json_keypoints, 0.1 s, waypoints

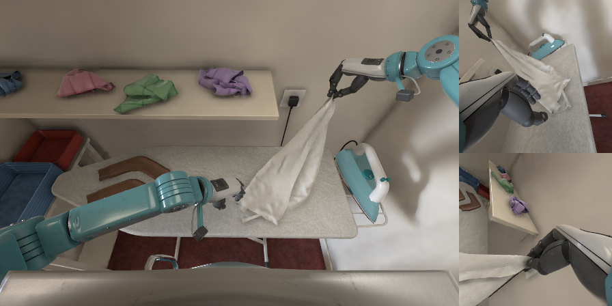R 575 -299 1207, 19 22 -96, 63 71 29, 0, tips 15 38 123, 21 49 125, 6 40 121. L 319 -1 1027, 5 -8 -100, -56 82 -9, 30, tips 15 -24 125, 21 -70 125, 4 -69 126. Base. Head 0 54. Camera 90 0 1587, 58 0 -81, 0 -100 0
{"right": {"points": [551.8, -325.9, 1322.2, 568.9, -306.5, 1204.5, 581.6, -292.2, 1210.4], "thumb": [15.3, 38.2, 123.4], "index": [21.3, 48.5, 125.1], "middle": [5.6, 40.2, 120.8]}, "left": {"points": [313.3, 8.2, 1146.1, 305.3, 19.9, 1024.3, 333.7, -21.6, 1028.9], "thumb": [15.0, -24.1, 124.6], "index": [21.3, -69.9, 125.2], "middle": [3.8, -69.2, 125.7]}, "base": [0.0, 0.0, 0.000], "head": [-0.001, 0.950]}

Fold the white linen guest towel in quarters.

{"right": {"points": [551.2, -325.6, 1322.0, 568.3, -306.0, 1204.4, 580.9, -291.7, 1210.3], "thumb": [19.1, 64.6, 110.7], "index": [18.4, 26.8, 113.5], "middle": [4.7, 38.2, 119.1]}, "left": {"points": [311.0, -29.4, 1132.4, 303.8, -16.0, 1010.8, 330.5, -58.5, 1014.9], "thumb": [14.9, -24.2, 124.6], "middle": [3.8, -69.1, 125.8]}, "base": [0.2, -0.6, 0.000], "head": [0.008, 0.945]}
